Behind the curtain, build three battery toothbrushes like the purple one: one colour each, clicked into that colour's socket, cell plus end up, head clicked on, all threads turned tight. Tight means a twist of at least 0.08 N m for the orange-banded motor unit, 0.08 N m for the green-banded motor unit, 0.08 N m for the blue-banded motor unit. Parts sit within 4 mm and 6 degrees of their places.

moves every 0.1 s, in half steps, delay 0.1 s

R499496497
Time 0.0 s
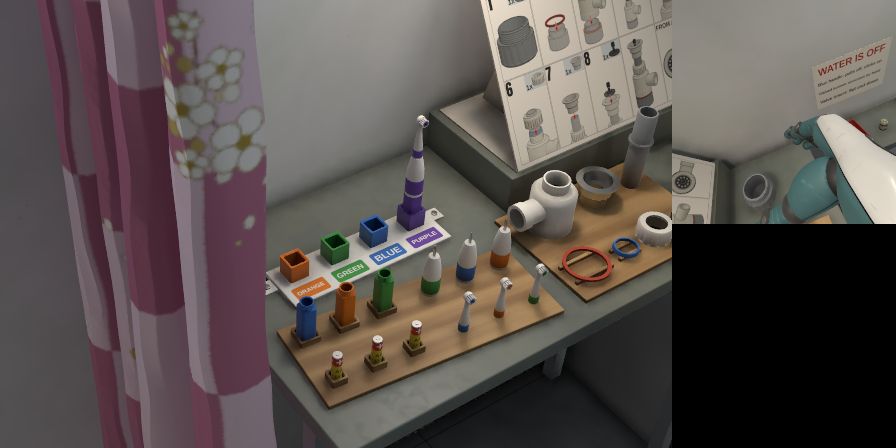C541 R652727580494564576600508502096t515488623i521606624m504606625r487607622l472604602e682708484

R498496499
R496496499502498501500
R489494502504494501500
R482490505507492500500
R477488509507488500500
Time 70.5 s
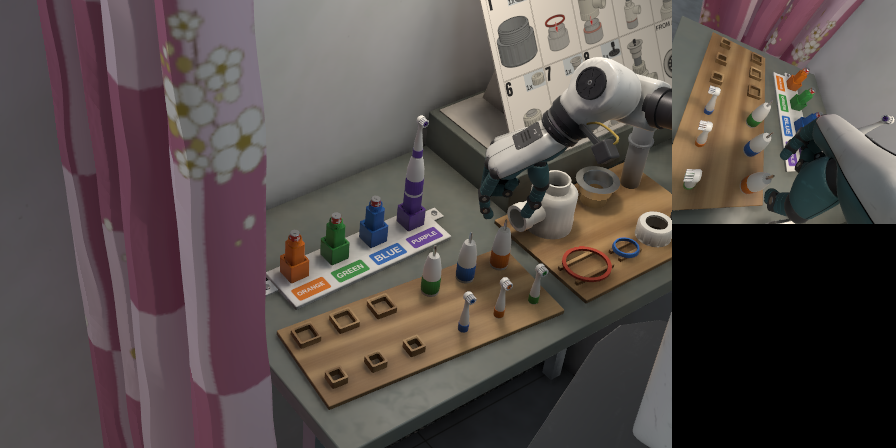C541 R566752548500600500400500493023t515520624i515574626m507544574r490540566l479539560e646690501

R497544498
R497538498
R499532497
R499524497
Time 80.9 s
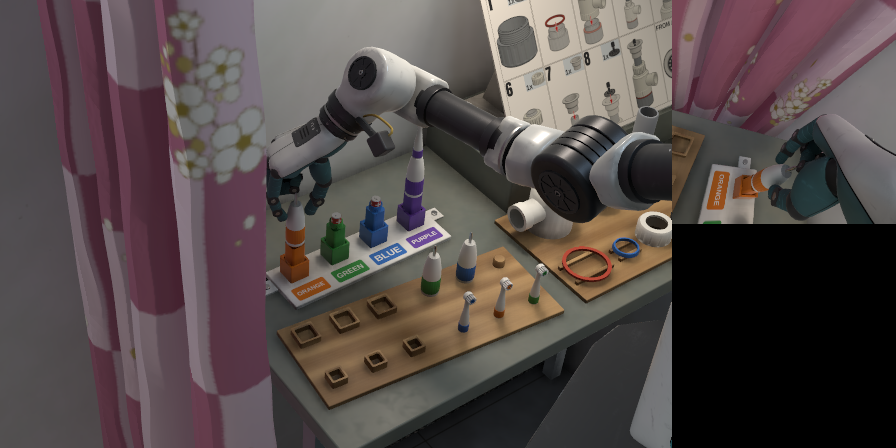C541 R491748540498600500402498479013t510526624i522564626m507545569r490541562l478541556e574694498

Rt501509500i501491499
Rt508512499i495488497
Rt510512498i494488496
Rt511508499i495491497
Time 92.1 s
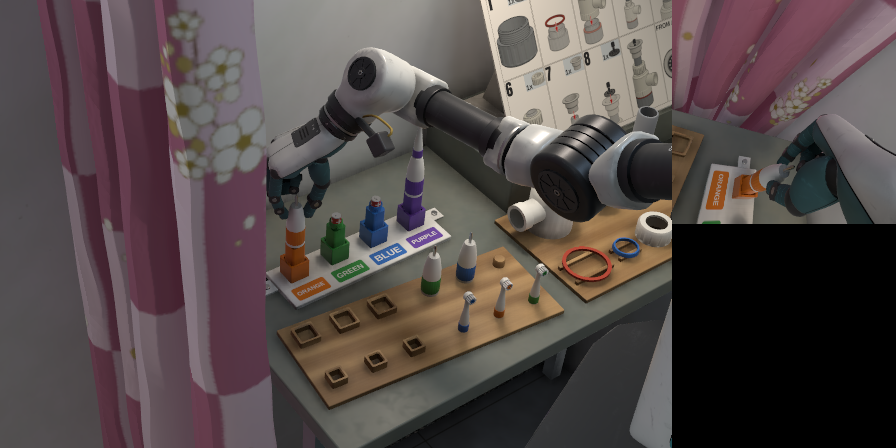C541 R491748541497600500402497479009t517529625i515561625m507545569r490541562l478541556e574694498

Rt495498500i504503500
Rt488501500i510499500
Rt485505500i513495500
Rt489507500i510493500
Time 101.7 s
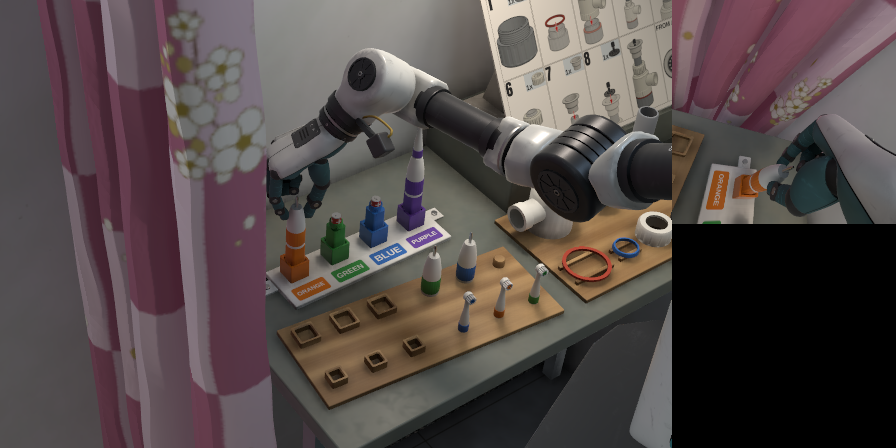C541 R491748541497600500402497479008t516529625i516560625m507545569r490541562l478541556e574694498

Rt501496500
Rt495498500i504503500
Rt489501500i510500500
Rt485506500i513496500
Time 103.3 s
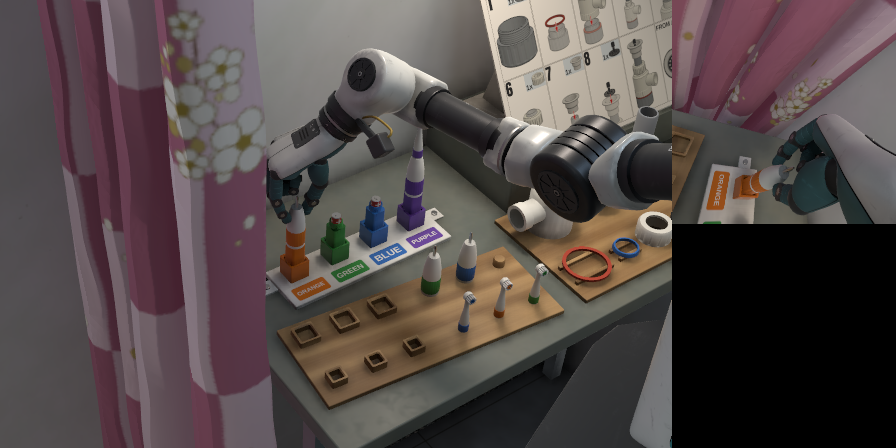C541 R491748540497600500402497479007t509530624i521559625m507545569r490541562l478541556e574694498

Rt510514496
Rt507500500i498502500
Rt506497500i498505500
Rt506496500i498506500
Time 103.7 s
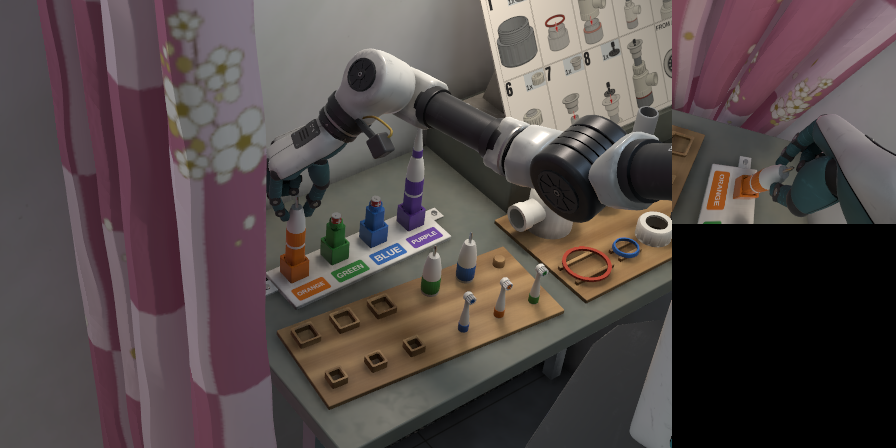C541 R491748540497600500402497479009t512529624i517560625m507545569r490541562l478541556e574694498

R501498496t499497500i501504500
Rt491500500i507501500
Rt486504500i513496500
Rt487507500i513494500
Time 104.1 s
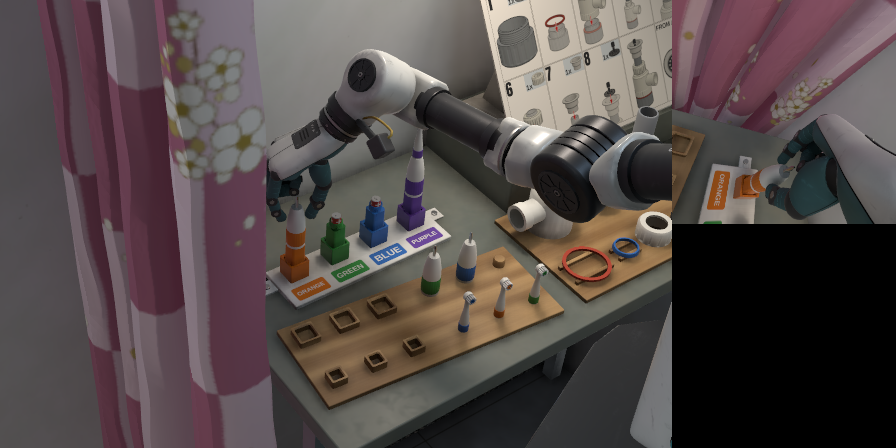C541 R491749540498600500402498479015t514525625i518566625m507545569r490541562l478541556e574694498

Rt493508499i506493499
Rt502510499i499490498
Rt508512498i494488497
Rt510511498i494488497
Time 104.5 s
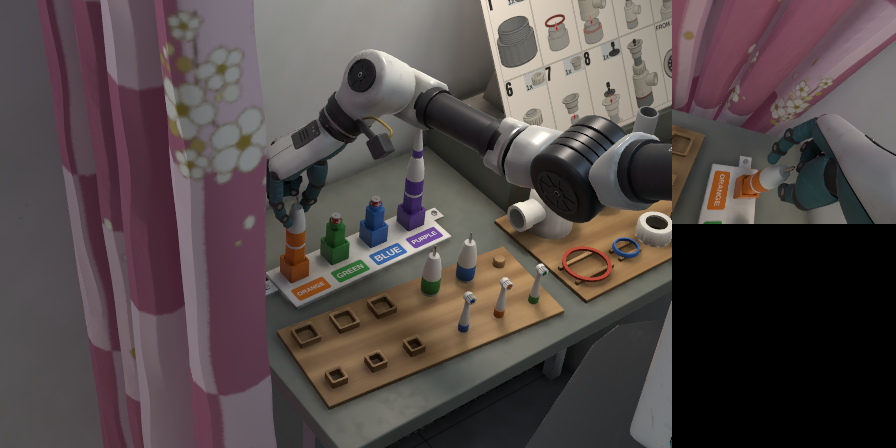C541 R491749540497600500402498479002t502534624i529557625m507545569r490541562l478541556e574694498

Rt511507499i495491497
Ri495492497
Rt511508498i494492496
Rt512508498i494492496
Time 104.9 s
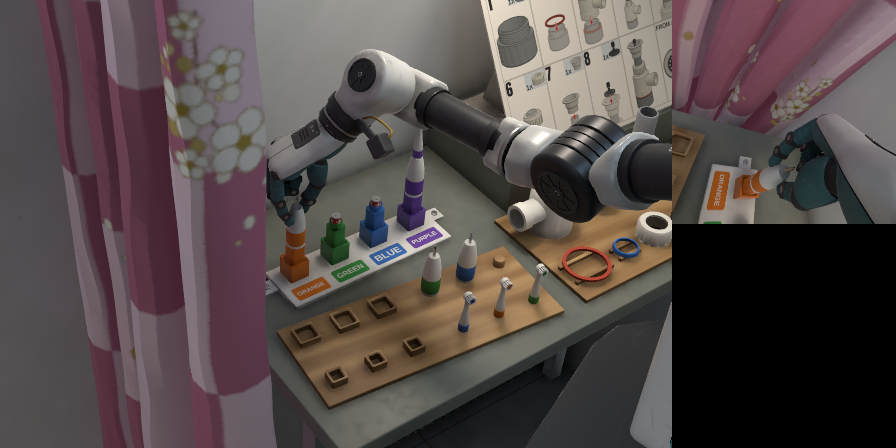C541 R491749540497600500402497479001t504534624i526556625m507545569r490541562l478541556e574694498

Rt514509497i495492496
Rt515510497i495491496
hold
Rt515512497i497490497
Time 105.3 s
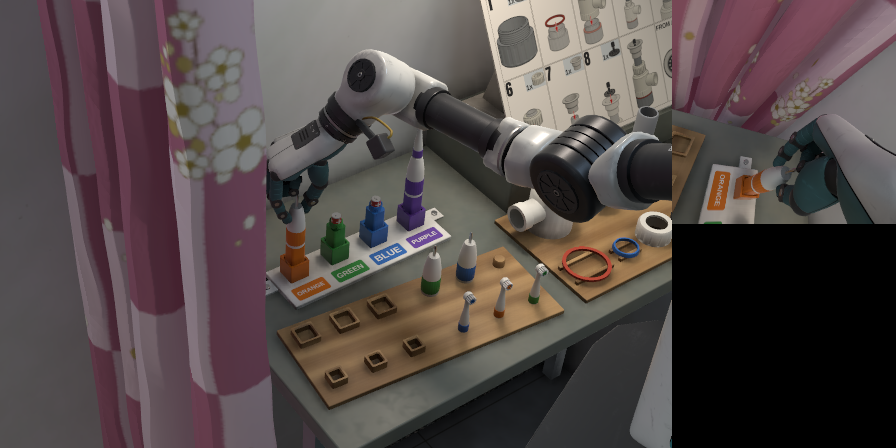C541 R491749540497600500402497479005t505531623i520558625m507545569r490541562l478541556e574694498

Rt515513497
Rt512508498i499494498
Rt510499500i499502499
Rt510495500i498507500
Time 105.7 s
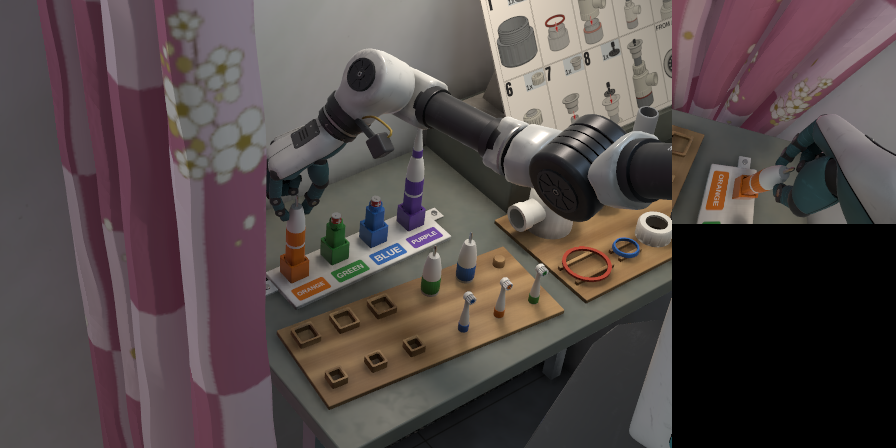C541 R491749540497600500402497479007t509530624i517559625m507545569r490541562l478541556e574693498

hold
Rt503497500
Rt500499500
Rt499499500
Rt500501500
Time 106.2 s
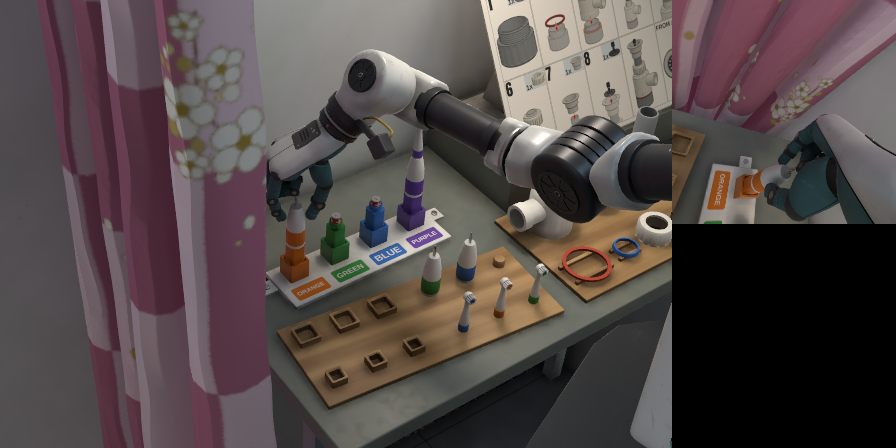C541 R491749540498600500402498479015t518525624i515566625m507545569r490541562l478541556e574694498

Rt498501500i500501500m500499503r500499501l500500501
Rm499499504r500500502l500500502
Ri500501500m499499504
Rt499503501i500495500r500499503l501499503
Rr500499502
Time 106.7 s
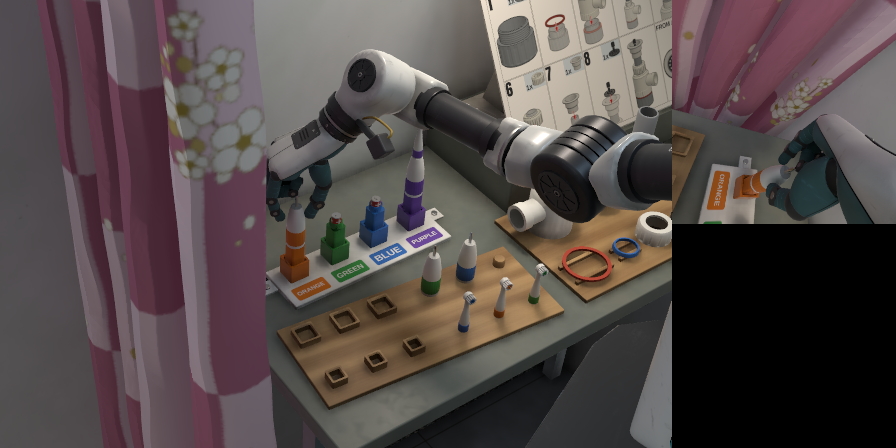C541 R491749540497600500402498479014t516526624i515567626m506544573r490541564l478541558e574694498

Rt499504500i500494500m500500501l501499501
Rt500499500i501494500
Rt500504499i500496499
Rt501512497i502490496m500500498r500500498l500500499
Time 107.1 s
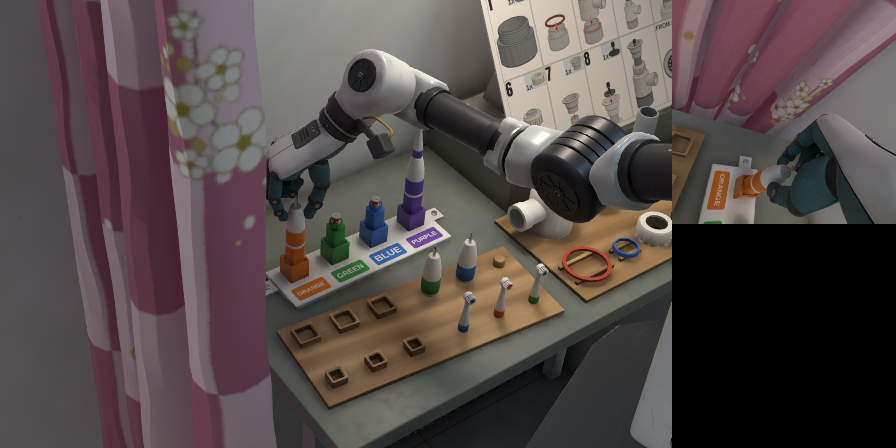C541 R491749540497600500402497479010t515527625i515561626m506543574r490540566l479539559e574694498

Rt502519495i503485494m500500497r500500497l500500497
Rt502521493i503483493m500500497
R501496498501502498500t502520494m500500497r500500497l501500497
R498494499501508496500m500500497r500500497
R497494501501516496500i503482493m500500497r500500497l501501498
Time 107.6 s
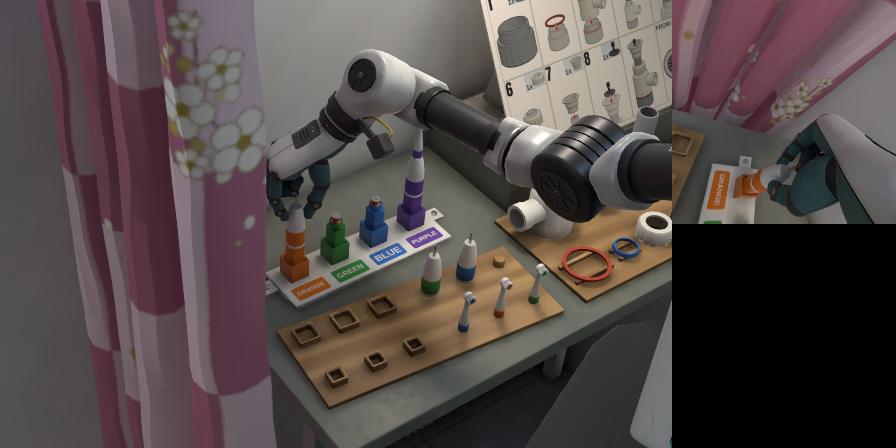C541 R491749540498600500402498480007t515530624i516560625m506544571r490540563l479539556e574694498

R498494499499526497500i503483494m500500497r500500497l500500498
R501494498500532500500
R501494498500534500500m500500497r500501497l500500498
R501494498500534500500
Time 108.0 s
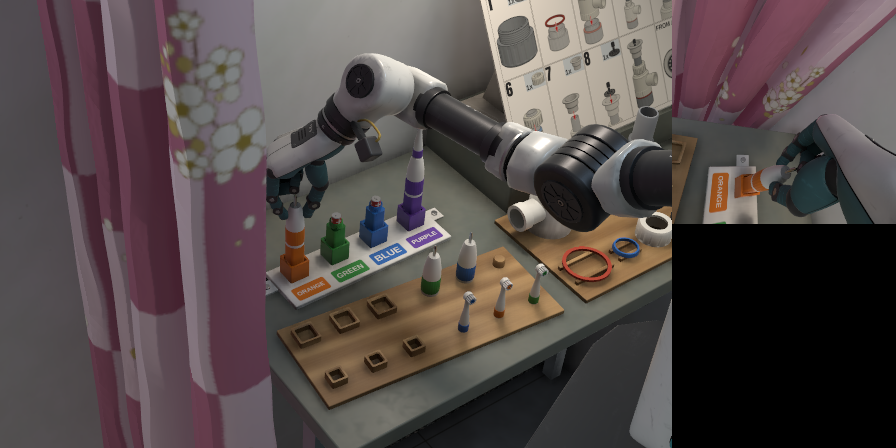C541 R491749541500600500400500495007t513530624i516560625m506544567r491540559l479540554e576697496

R501496498500536500500t506519494m500500497l500501498
R501496498502532501500t507519494r499501499
R501494498502522501500
R501494498500514500500t509519494m500501499r499501499l500501499
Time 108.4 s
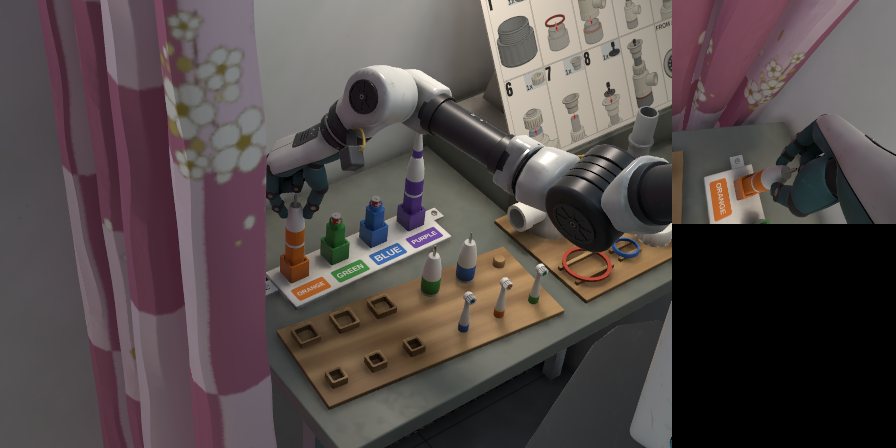C541 R491749541500600500402500519007t511530624i517560625m506544564r490541557l479540552e579702494

R501494498500512500500
R501496498500512500500t511519494m500501499r500502499
R501496498501512498500
R502496497500498500500
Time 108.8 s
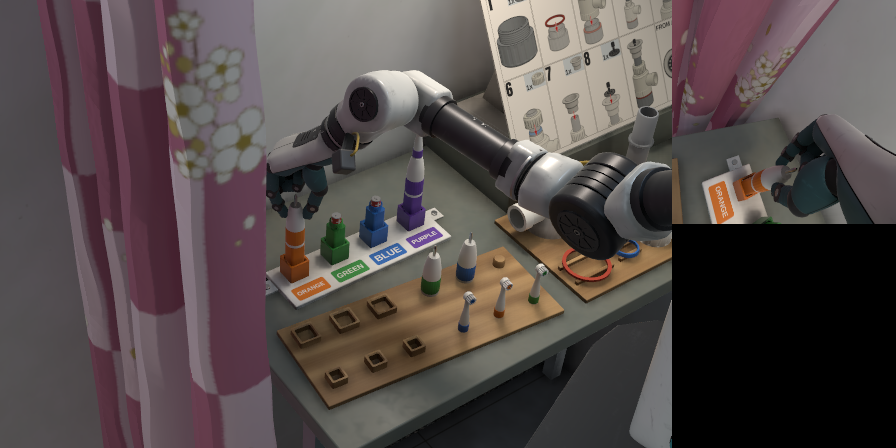C541 R491749541499600500404500528007t511530624i517560625m506545563r490542556l478541551e580703493

Rt512520494
hold
hold
Rt513520494i501484494
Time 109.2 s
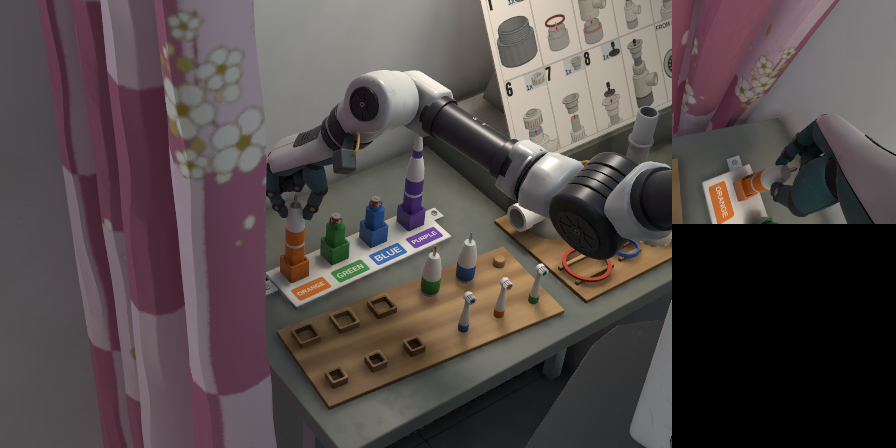C541 R491749541499600499404499526008t511530624i516560625m506545563r490543556l478541551e580703493

Rt509514496i500489496
Rt503504499i500497499
Rt500499500i501501500
Rt500497500i501503500
Rt500495500i500505500m500500501
R499496497t502489500i499512500m500499505r500499502l500499501
Rt503493500m500498507r500498506l500498505
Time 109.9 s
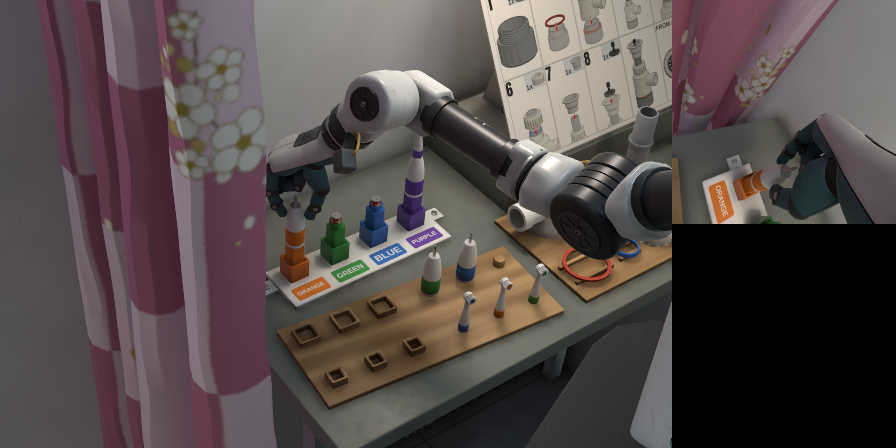C541 R491749541499600500404500527015t511525624i517565625m506545563r490543556l478541551e580703493

Ri499506500m500498508r500498504l500499504
Rt502500500i499501500m500500506r500498506l501499506
Rr500499505
R501492496m500501502l501499504
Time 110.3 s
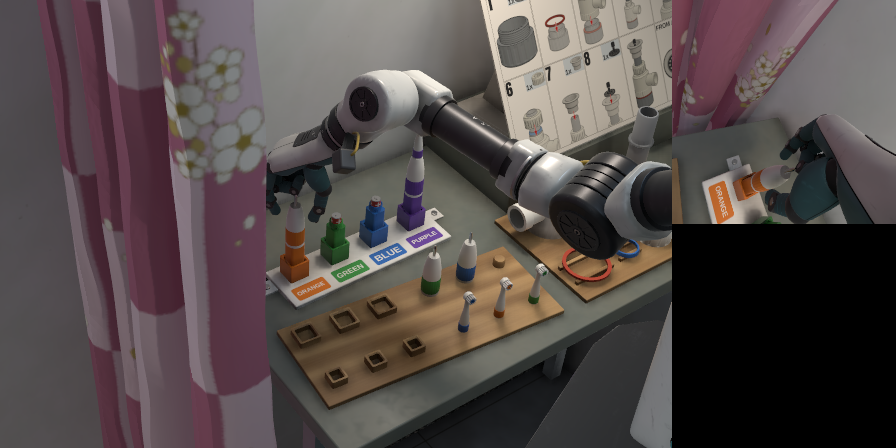C541 R491748541499600499404500527024t514520624i515573625m506543572r490540563l478539557e580703493

R501474496r500500502l500500502
R502454497r500500501
R501440498r500500501
R509440497500498500500
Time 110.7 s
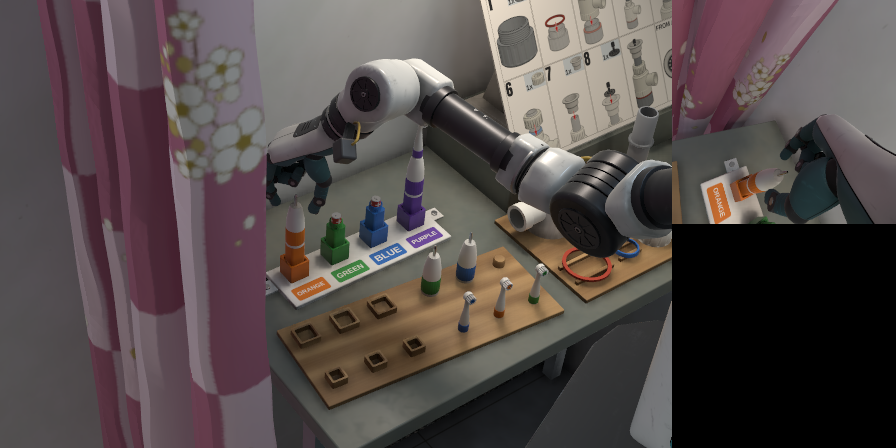C541 R491743541499600500404499527024t515520624i515573625m506544574r490540566l478539559e581703493

R533444494500492500500
R563456489500486500500
R588478485500484500500
R602498485501482498500
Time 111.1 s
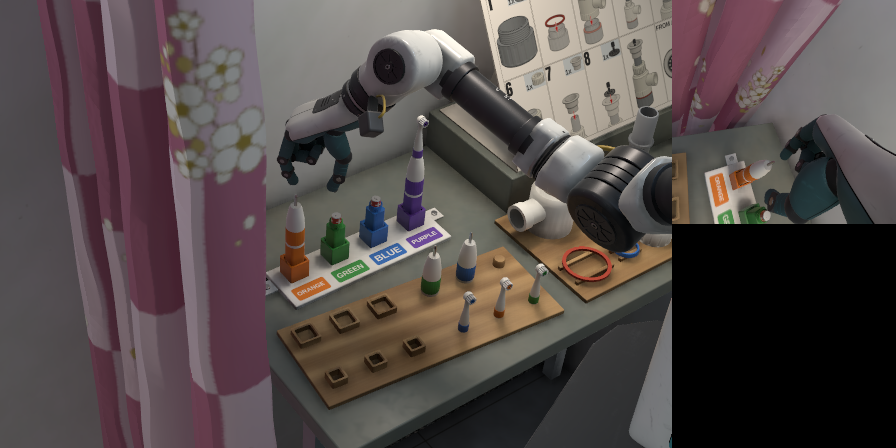C541 R499733539499600500402499521024t515520624i515573625m506544574r490540566l478539560e586703496

R608516484501482498500
R603524483500482500500
R601534484498482499500
R598542484498482499500
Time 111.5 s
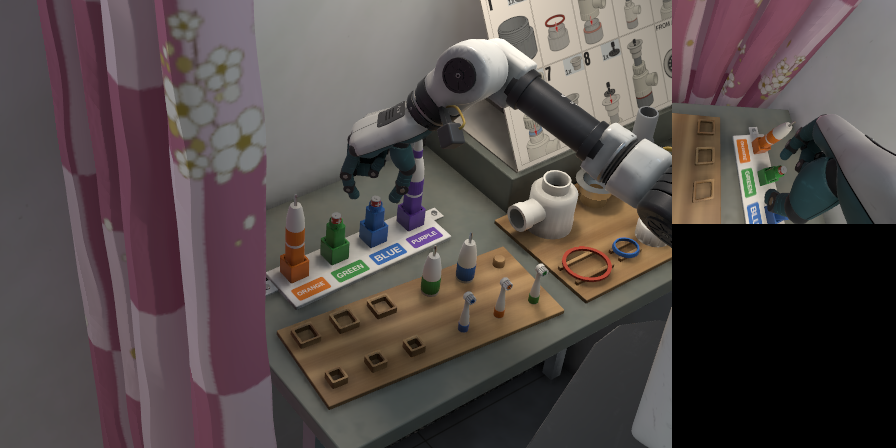C541 R520737536499600501400499508024t515520624i515573625m506544574r490540566l478539560e608706498

R588550485498482499500
R575554486500484500500
R552550491500488500500
R528538495501492498500
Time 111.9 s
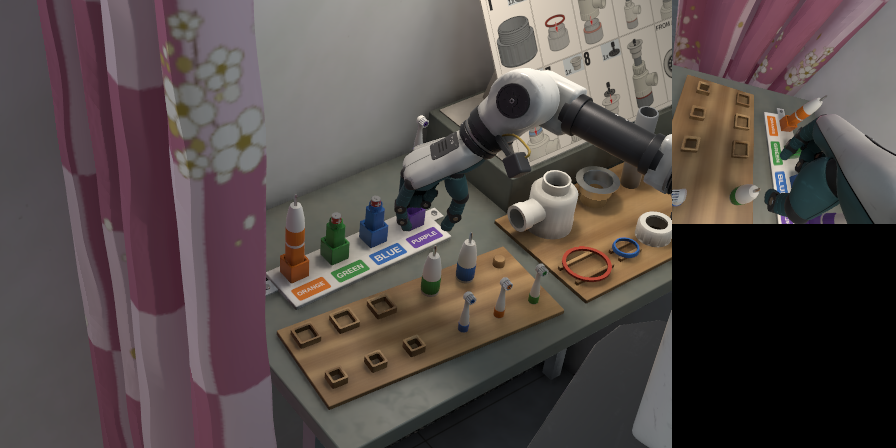C541 R537748533499600500400499497024t515520624i515573625m506544574r490540566l478539560e626704497

R509520497
R499506497500498500500
R498500499
hold
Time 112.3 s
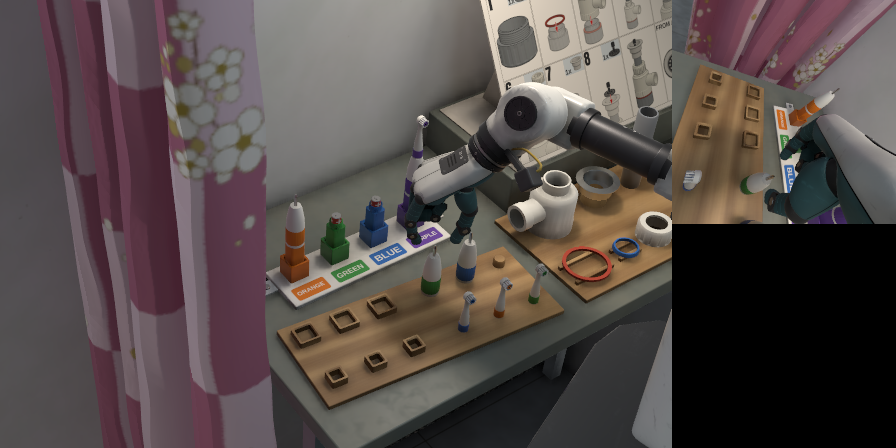C541 R539752533500600500400500494024t515520624i515573625m506544574r490540566l478539560e629705496

hold
hold
R499514497
R499532497499498497500
R498542496
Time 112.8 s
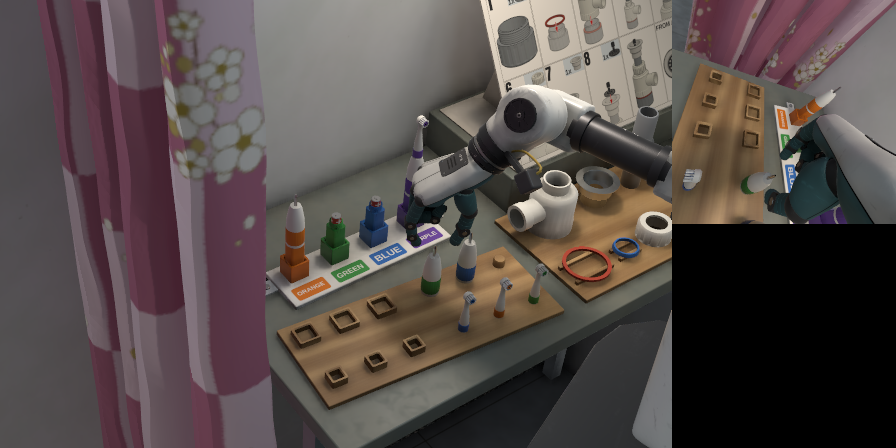C541 R540754533500600500400500494024t515520624i515573625m506544574r490540566l478539560e629705495

R498538499
R498532499
R499524497
R499512497
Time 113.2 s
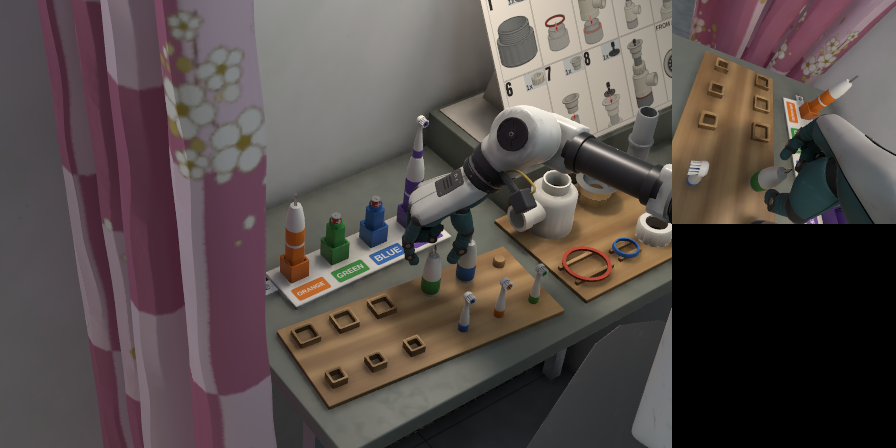C541 R540762533501600500400501493024t515520624i515573625m506544574r490540566l478539560e626708493

hold
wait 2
Rt501505500i500495500
hold
Rt500504500i500495500
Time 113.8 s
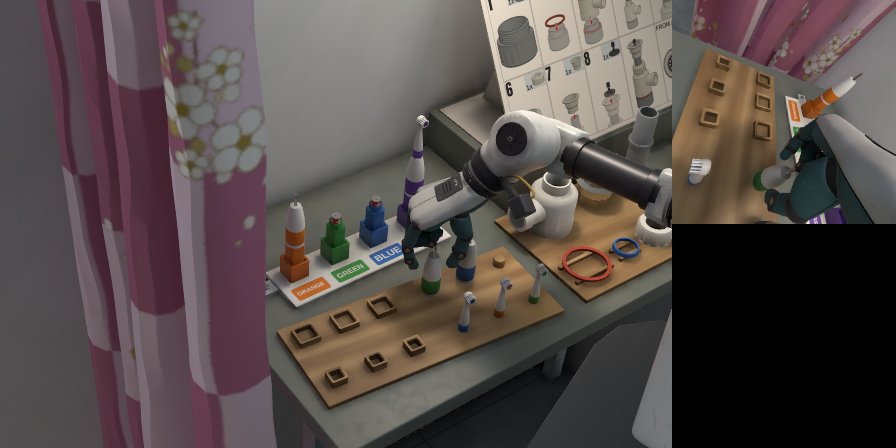C541 R540764533501600500400501493022t515521624i515572625m506544574r490540566l478539560e625709492

Rt500504500i500495500
Ri500495500
Rt500504500i500495500
Rt500504500i500495500
